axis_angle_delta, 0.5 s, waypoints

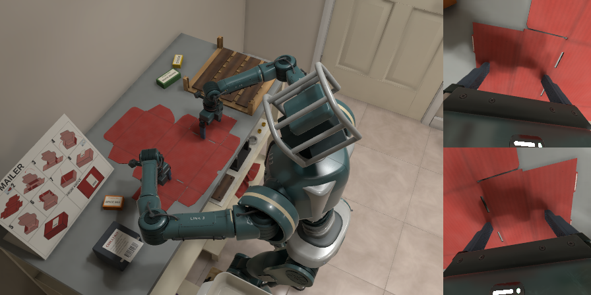R 511 -177 18, 1 5 -100, 1 -100 -5, 110. L 506 186 17, 0 -4 -100, 0 -100 4, 110. Base. Camera -162 762 1365, 34 -51 -79, -84 -55 0

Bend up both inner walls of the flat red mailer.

right position: -0.4 0.9 -0.5; rotation: 0.90 0.29 -0.33 1.8
left position: 0.2 0.7 -0.4; rotation: -0.72 0.50 -0.48 1.1; gripper: 11.0
base: 0.0 0.0 0.0
